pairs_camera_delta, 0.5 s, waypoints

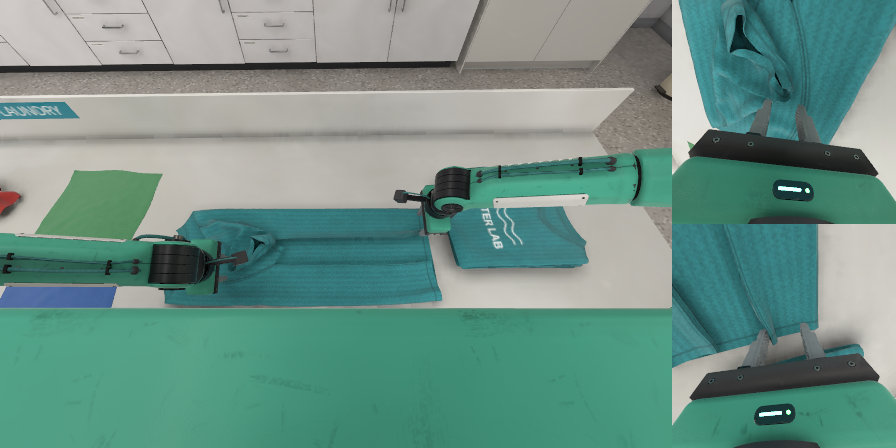R 234 -3 753, 1 31 95, -1 -95 31, 47. L -277 108 684, -1 18 98, -1 98 -18, 36. Base. Head 0 60. Camera 1491, 0 -50 -87

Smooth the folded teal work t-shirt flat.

R: position x=-1 y=+9 z=+6 rotation rx=-11.4 ry=+0.2 rz=+0.5 grip=+3 | L: position x=+1 y=-15 z=-12 rotation rx=-11.2 ry=+2.2 rz=+7.2 grip=+4 | base forward=+0 left=+0 turn_left=+0.0 | head pan=+0.0 tilt=-0.1
